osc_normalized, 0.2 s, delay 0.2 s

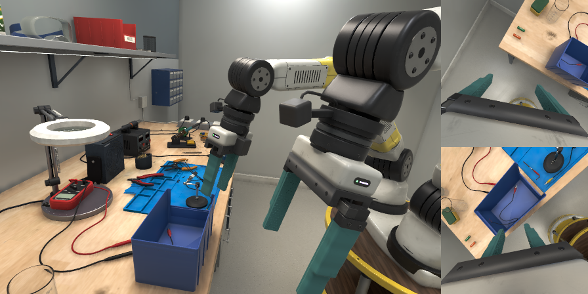R 657 242 219, 22 7 -97, -49 -85 -17, 51. L 523 482 269, 24 9 -97, 29 -96 -2, 110. Camera 591 765 498, 11 -94 -32, -99 -14 7

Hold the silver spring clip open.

[-0.031, -0.018, 0.027, 0.006, -0.005, 0.001, -0.89, 0.003, 0.000, -0.001, 0.000, 0.000, 0.000, -1.00]
